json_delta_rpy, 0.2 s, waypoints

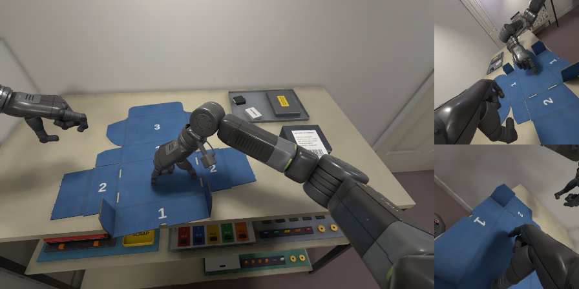R 479 19 13, 1 1 -100, 0 100 1, 71, tips 15 -13 122, 15 102 124, 6 44 75, -10 40 66, -22 39 59. L 578 255 134, 3 -16 -99, -15 97 -16, 29, tips 16 -16 107, 16 -78 108, 6 -44 75, -10 -40 66, -21 -39 59. Base. Head -13 42. Camera 118 -18 526, 67 -16 -73, -22 -98 2

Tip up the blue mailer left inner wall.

{"right": {"position": {"x": -1.8, "y": -2.1, "z": -15.2}, "rotation": {"roll": -0.9, "pitch": 0.5, "yaw": -0.4}, "grip": 0.58, "thumb": {"thumb_x": 3.4, "thumb_y": 4.2, "thumb_z": 1.0}, "index": {"index_x": 0.0, "index_y": -10.3, "index_z": 2.2}, "middle": {"middle_x": 0.0, "middle_y": 0.0, "middle_z": 0.1}, "ring": {"ring_x": 0.0, "ring_y": 0.1, "ring_z": 0.3}, "little": {"little_x": 0.4, "little_y": -0.1, "little_z": 0.4}}, "left": {"position": {"x": -49.4, "y": 35.6, "z": -4.0}, "rotation": {"roll": -0.5, "pitch": 0.1, "yaw": -5.3}, "thumb": {"thumb_x": -0.1, "thumb_y": -0.2, "thumb_z": 0.2}, "index": {"index_x": 0.1, "index_y": 0.5, "index_z": 0.0}, "middle": {"middle_x": 0.0, "middle_y": 0.0, "middle_z": 0.1}, "little": {"little_x": 0.2, "little_y": 0.0, "little_z": 0.1}}}
